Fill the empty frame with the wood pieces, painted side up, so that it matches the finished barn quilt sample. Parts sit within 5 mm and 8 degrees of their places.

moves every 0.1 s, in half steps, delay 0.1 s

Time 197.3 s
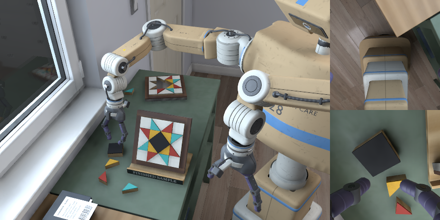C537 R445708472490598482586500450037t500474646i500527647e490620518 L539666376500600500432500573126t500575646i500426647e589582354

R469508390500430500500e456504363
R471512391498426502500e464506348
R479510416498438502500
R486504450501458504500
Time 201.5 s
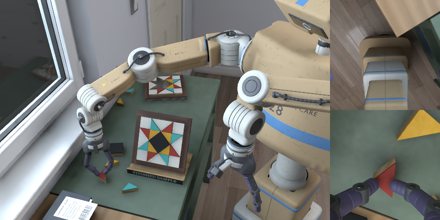C537 R436716442504598480598500517012t500485645i500513646e481625477 L539666376500600500432500573126t500575646i500426647e588582354

R535454596500554500500t500511495i500483492
R540470611500554500500
R539482607498550498500t500513494i500481491
R536486598498544498500t500514494i500480490
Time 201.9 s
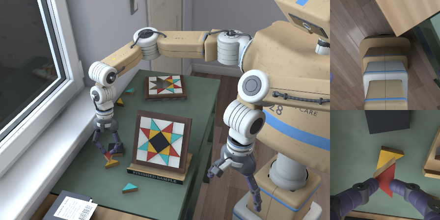C537 R442707461495598480598501479012t500484645i500513646e486621508 L539666376500600500432500573126t500575646i500426647e589582354

R533490592500540498500t500515493i500479489
R532492590500538498500t500513494i500481491
R532492588500536498500t500511495i500484492
R533492592500538498500t500506498i500491497
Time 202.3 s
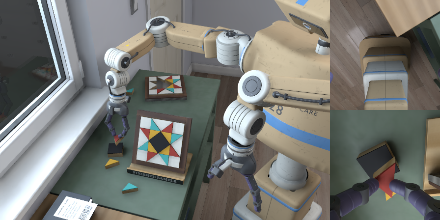C537 R449706482489598482587500450012t500485645i500513646e496619526 L539666376500600500432500573126t500575646i500426647e589582354

R536494600500542500500
R537494608500546500500e563490555
R540494611500546498500i500491496e564494547
R540494615500546498500e568494544
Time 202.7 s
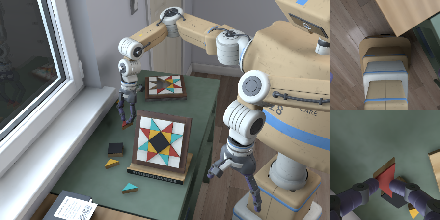C537 R455705504484598486567500425012t500484646i500513646e510615540 L539666376500600500432500573126t500575646i500426647e589582354

R541494617502548500500
R541496617502550500500
R538496615500548500500
R539498617500550500500e549496519
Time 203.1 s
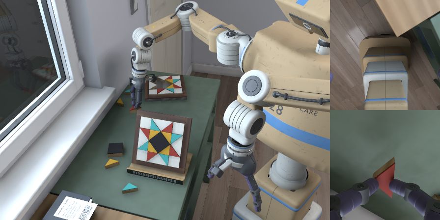C537 R463704529481598492536500407012t500484646i500513646e525613548 L539666376500600500432500573126t500575646i500426647e589582354

R540498615502550500500e545504515
R540500615502548500500t500507497i500490496
R538500615502548500500t500506497i500491496
R539500617502550500500t500507497i500490496
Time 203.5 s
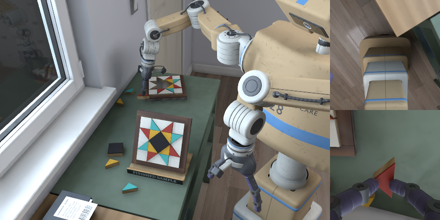C537 R471705555480598500499500400012t500484646i500513646e535613552 L539666376500600500432500573126t500575646i500426647e588582354

R541502617502552500500t500509496i500488494
R538504615502554502500t500511496i500485494
R537508610502554502500t500513495i500483492
R534510602502552500500t500514494i500480491
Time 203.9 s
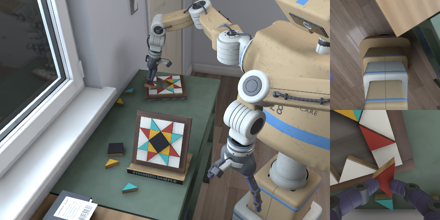C537 R479706581481598507461500408012t500484645i500513646e537614552 L539666376500600500432500573126t500575646i500426647e588582354

R526510577502544500500t500516493i500478489
R516508550502532500500
R508502525502518500500
hold
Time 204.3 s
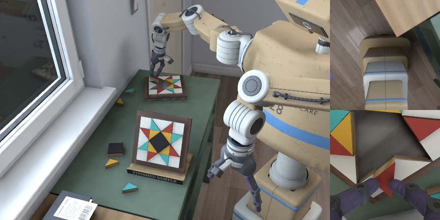C537 R485709598485598513434500425012t500484645i500513646e530619550 L539666376500600500432500573126t500575646i500426647e588582354

Rt500513494i500481491
Rt500508497i500489495
Rt500506497i500491496
hold
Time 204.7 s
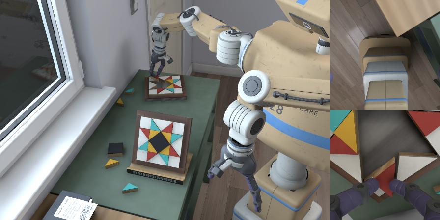C537 R485709599485598514432500427012t500484645i500513646e528620549 L539666376500600500432500573126t500575646i500426647e588582354

R501496496t500506498
R501496494
hold
hold
R504498497
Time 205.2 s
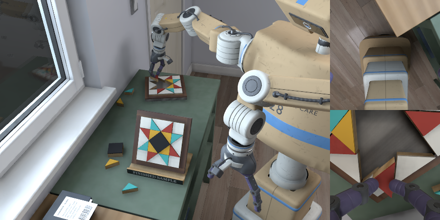C537 R484709599485598514432500427012t500484646i500513646e528620549 L539666376500600500432500573126t500575646i500426647e589582354

R501502494
R501506492500498502500
R501510492
R503514495
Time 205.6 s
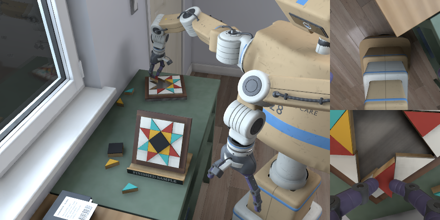C537 R484710598485598514433500426012t500484646i500513646e529620550 L539666376500600500432500573126t500575646i500426647e588582354

R502514498
R500512498
R498510500
R496508503
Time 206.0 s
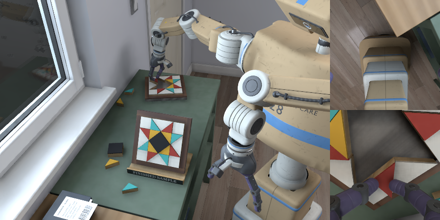C537 R483714598485598514433500426012t500484646i500513646e528623549 L539666376500600500432500573126t500575646i500426647e588582354

R496506501
R498502498
R502500498
hold
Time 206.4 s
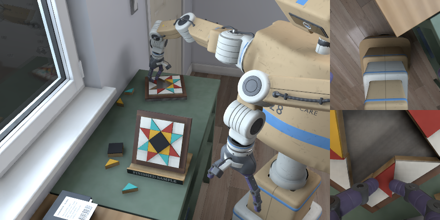C537 R482716599485598514433500426012t500484646i500512645e524626547 L539666376500600500432500573126t500575646i500426647e588582354

hold
hold
Rt500506497i500493497
Rt500502499i500499499
Rt500498500i500505501
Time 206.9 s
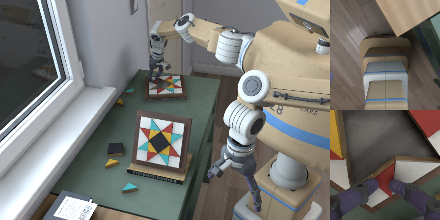C537 R482717599485598514433500426012t500484646i500512645e524626547 L539666376500600500432500573126t500575646i500426647e588582354

Rt500496500i500508501
Rt500495501
Rt500497501
R506494497
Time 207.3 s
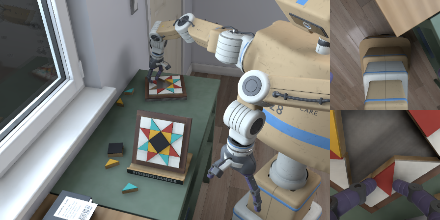C537 R482717599484598514433500426021t500480646i500518646e524626547 L539666376500600500432500573126t500575646i500426647e588582354

hold
R505486495
R503472493
R495464470498504498500
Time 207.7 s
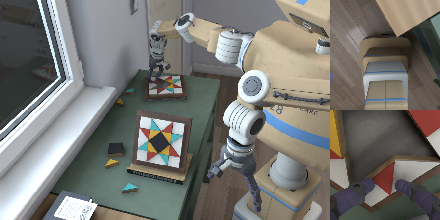C537 R482716599485598514433500426024t500479647i500520646e524625547 L539666376500600500432500573126t500575646i500426647e588582354

R481462432495508497500
R467468404495514497500e517490505
R461480391497518496500e500504500
R457490383495520497500
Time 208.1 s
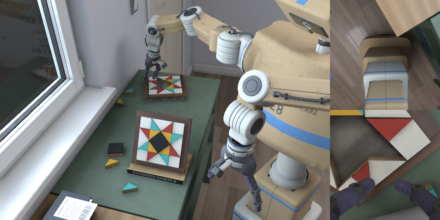C537 R477709586487598513428500430024t500479647i500520646e529620550 L539666376500600500432500573126t500575646i500426647e589582354

R455494384496516499500
R453494384496512499500e454498481
R453496384495508497500
R454496386495502497500
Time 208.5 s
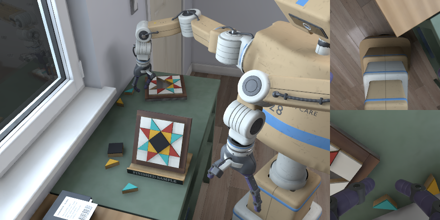C537 R467707561490599513420500439024t500479647i500520646e524621548 L539666376500600500432500573126t500575646i500426647e589582354

R452494386496496499500
R451492384496492499500
R452492386495486497500
R454494390495482497500
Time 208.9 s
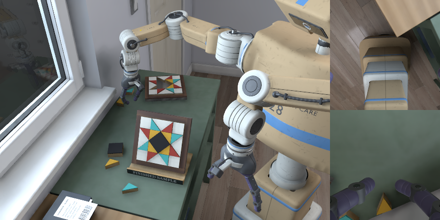C537 R456707536492599511421500438024t500479647i500520646e510620540 L539666376500600500432500573126t500575646i500426647e589582354

R454494388496478499500
R458492387498474498500
R464492384498472498500e442490426
R470494387496470499500e446488425
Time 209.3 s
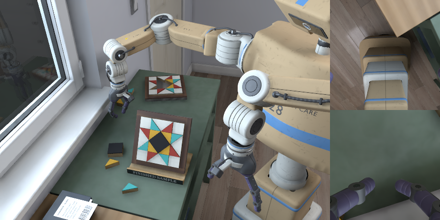C537 R445706512492599508432501426024t500479647i500520646e496618526 L539666376500600500432500573126t500575646i500426647e589582354

R479494394496468499500
R488496397497468496500
R497496403497470496500
R507496404498468498500
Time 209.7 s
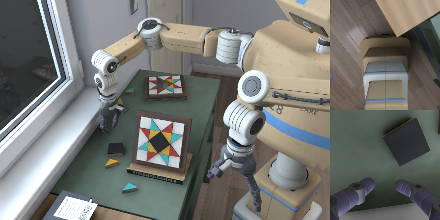C537 R439706485493600504454500411024t500479647i500520646e485616508 L539666376500600500432500573126t500575646i500426647e588582354

R517498404498466498500
R531500398497464496500e482494440
R546502392499462496500
R556502392499462496500
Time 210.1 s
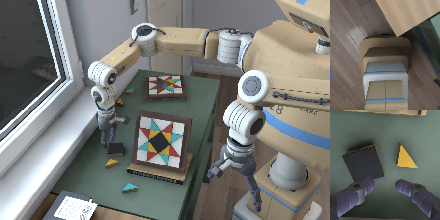C537 R443707466495600501475500403024t500479647i500520646e482615499 L539666376500600500432500573126t500575646i500426647e588582354

R564506393499462496500
R565510399499462496500
R562512403499464494500
R550512417499470494500
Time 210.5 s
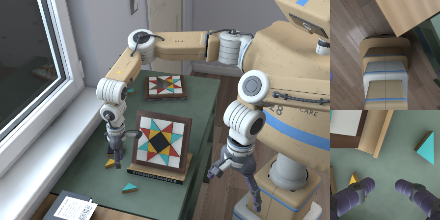C537 R455709443497600501504501400024t500479647i500520646e480616485 L539666376500600500432500573126t500575646i500426647e589582354

R529510441499480496500
R516508463498486498500
hold
hold
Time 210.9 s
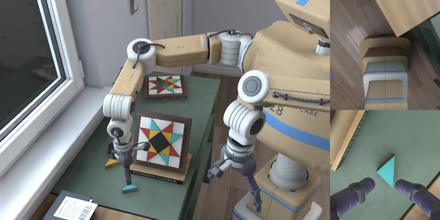C537 R462712429500600500521500402024t500479647i500520646e481618474 L539666376500600500432500573126t500575646i500426647e588582354

R502496502
hold
hold
hold
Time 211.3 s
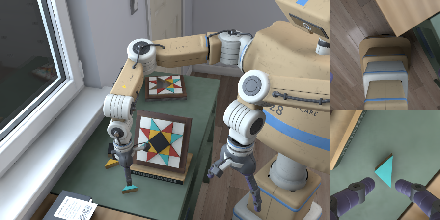C537 R462712429500600500522500402024t500479647i500520646e481618474 L539666376500600500432500573126t500575646i500426647e588582354

R505496503
hold
hold
hold
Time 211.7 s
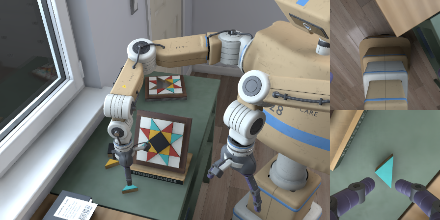C537 R462712429500600500521500402024t500479647i500520646e481618474 L539666376500600500432500573126t500575646i500426647e588582354

R502510502
R502524502
R503532504e499514482
R502532502e501514484
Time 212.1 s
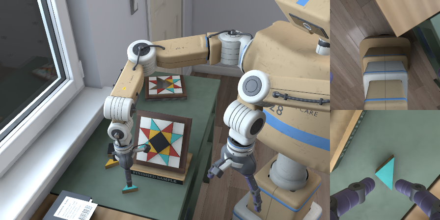C537 R462715429500600500521500402024t500479647i500520646e481620473 L539666376500600500432500573126t500575646i500426647e588582354

R502522502
R502512502
hold
R504498499
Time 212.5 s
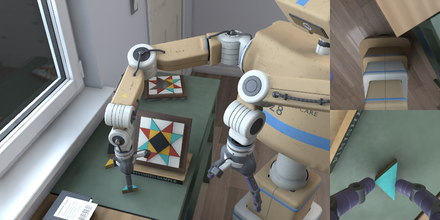C537 R462721430500600500521500402024t500479647i500520646e481622472 L539666376500600500432500573126t500575646i500426647e588582354

hold
hold
Rt500506499i500496500
hold
Rt500506499i500496500
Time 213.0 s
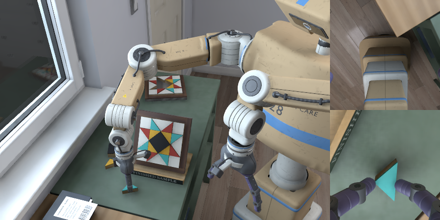C537 R462721429500600500521500402021t500482646i500519646e481622472 L539666376500600500432500573126t500575646i500426647e588582354

Ri500496499
Rt500506498i500490497
Rt500507498i500488496
Rt500507498i500489496
R502496502t500508497i500488495
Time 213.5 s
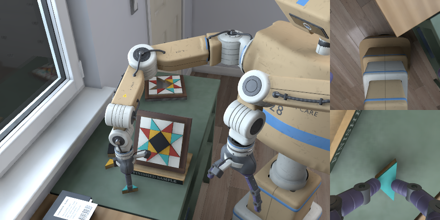C537 R462721429500600500521500402012t500487645i500515646e481622472 L539666376500600500432500573126t500575646i500426647e588582354

R502490502i500486495
R503472504500504500500t500509496i500485494
R497454509500510500500t500510495i500484493
R480446538500530500500t500511495i500483493
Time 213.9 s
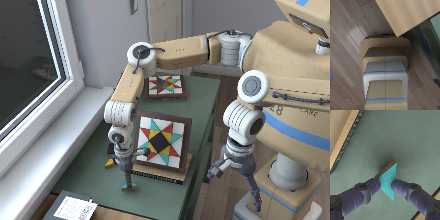C537 R462717430500600499519499402012t500486646i500515646e481621473 L539666376500600500432500573126t500575646i500426647e588582354

R462446569502550500500t500512495i500482492
R455462586502554500500t500513494i500480491
R455480588500548500500
R458488592500546500500t500514494i500478490
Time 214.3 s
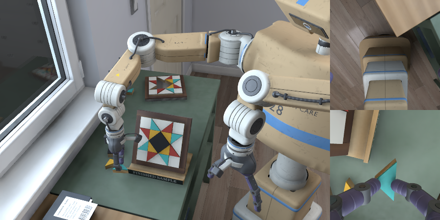C537 R452708447500600500481500402012t500486645i500515646e480617487 L539666376500600500432500573126t500575646i500426647e588582354

R462492595500548500500t500515493i500477489
R470496606502556500500
R478500617502562502500
R492504619500566502500
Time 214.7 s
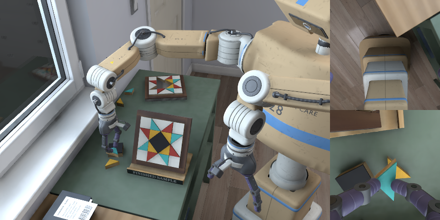C537 R445708467501600500449500414012t500486645i500515646e482617497 L539666376500600500432500573126t500575646i500426647e589582354

R507506612500564500500
R520508602500560500500
R529508597502560502500
R535508596502558502500
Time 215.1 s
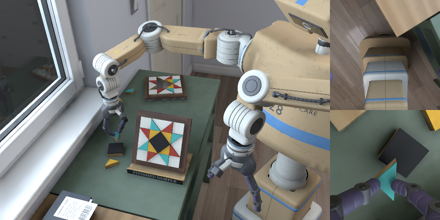C537 R447710493500600500412500452012t500486645i500515646e490619517 L539666376500600500432500573126t500575646i500426647e589582354

R544508602500560500500
R551506607500560500500
R556504611500556500500
R558500612500552500500e562498559
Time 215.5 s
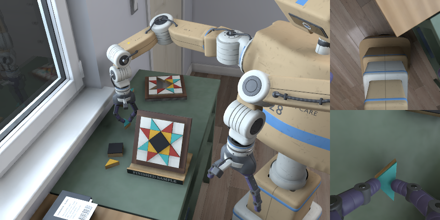C537 R455712513500600500401500489012t500486645i500515646e499619529 L539666376500600500432500573126t500575646i500426647e589582354

R558496614500550498500e563504553
R556492613500544498500e560504545
R554488613500536500500e556498536
R554486613500532500500e549496529
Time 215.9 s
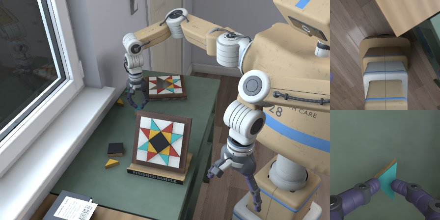C537 R467712538500600500403500524012t500486645i500515646e513618542 L539666376500600500432500574126t500575646i500426647e589583354

R554484615500532500500
R550484614502530500500
R546484614502528500500
R544488613502532500500
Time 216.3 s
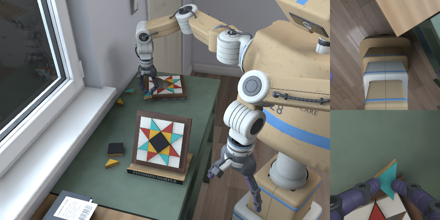C537 R477709563500600499411501546012t500486645i500515646e523617547 L539666376500600500432500573126t500575646i500426647e588582354

R540492603502534500500
R528498577502528502500
R516500550502522502500
R506498523502512500500
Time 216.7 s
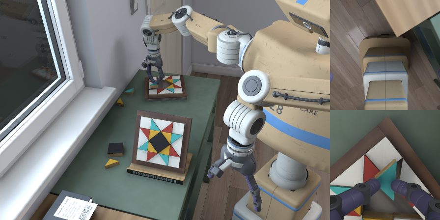C537 R485709584500600499425501566012t500486645i500515646e519619545 L539666376500600500432500573126t500575646i500426647e588582353

hold
hold
hold
hold
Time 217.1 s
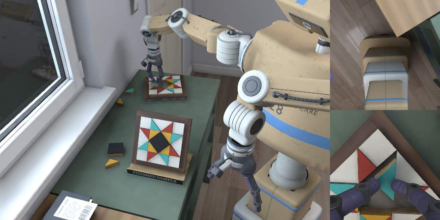C537 R484709585501600500426500568012t500486645i500515646e517619544 L539666376500600500432500573126t500575646i500426647e588582353

hold
R505496495
R505496493
hold
hold
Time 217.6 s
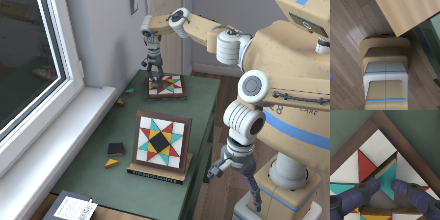C537 R484709585501600500426500568012t500486645i500515646e518619545 L539666376500600500432500573126t500575646i500426647e588582354

hold
R503500495500502502500
R501504496
R504510497
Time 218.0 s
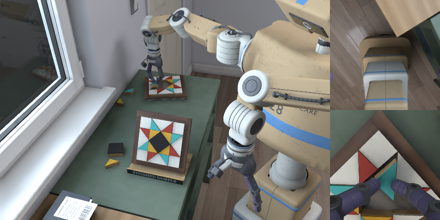C537 R484710584500600500427500568012t500486645i500515646e518619545 L539666376500600500432500573126t500575646i500426647e588582354

R504512497
R501514496
R501512496
R499510494
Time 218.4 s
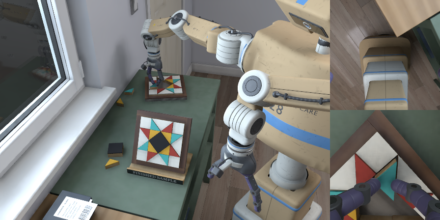C537 R484714584500600500427500568012t500486645i500515646e517621544 L539666376500600500432500573126t500575646i500426647e588582353

R497506494
R497504494
R499502496t500510496i500485493
Rt500497504i500504505
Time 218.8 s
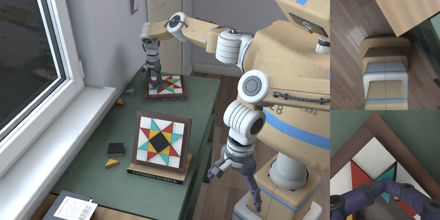C537 R482716584500600500427500568000t500494642i500505642e516623543 L539666376500600500432500573126t500575646i500426647e589582353

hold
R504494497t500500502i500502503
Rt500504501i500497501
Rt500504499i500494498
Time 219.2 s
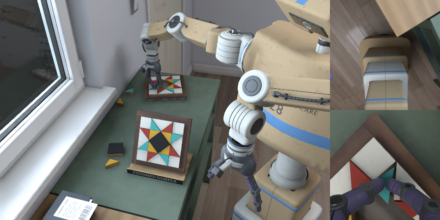C537 R482716584500600500427500568000t500492646i500508647e516623543 L539666376500600500432500573126t500575646i500426647e589582353

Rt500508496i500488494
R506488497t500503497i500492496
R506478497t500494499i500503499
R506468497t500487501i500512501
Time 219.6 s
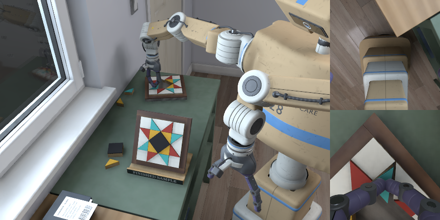C537 R482715584500600500427500568000t500493645i500506646e516623543 L539666376500600500432500573126t500575646i500426647e588582354

R505460495t500487501i500514501e503478504
R505464495e501482504
R506476497e500490498
R504486497e495496497
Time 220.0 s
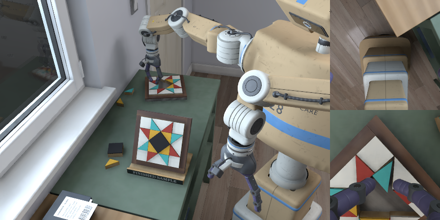C537 R482708584500600500427500568022t500480646i500518647e517619544 L539666376500600500432500573126t500575646i500426647e588582353

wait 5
R506496497
hold
hold
R513494494t500497500i500503500
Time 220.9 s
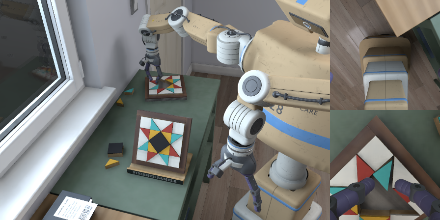C537 R482708584500600500427500568024t500479646i500520647e517618544 L539666376500600500432500573126t500575646i500426647e588582353

R526490488t500485500i500515500
R549492476t500474500i500527500
R567498465t500465500i500536500
R575508460t500463499i500539499
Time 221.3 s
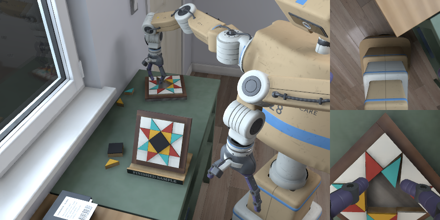C537 R487707581500600501427500568049t500466647i500531647e527616549 L539666376500600500432500573126t500575646i500426647e588582353

R575518460t500470499i500530499
R558520467t500483499i500519499
R537516478
R519508491t500498500
